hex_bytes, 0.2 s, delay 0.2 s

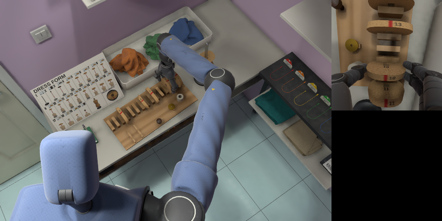R -78 1602 986, -4 100 -3, -60 0 80, 89, tips 0 -60 177, 15 52 178, -15 51 178. Base. Camera 1668, -5 89 45, 100 5 0

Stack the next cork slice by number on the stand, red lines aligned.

7D87E75AF75E87E88D82A8008008008008008008008008008018007FD
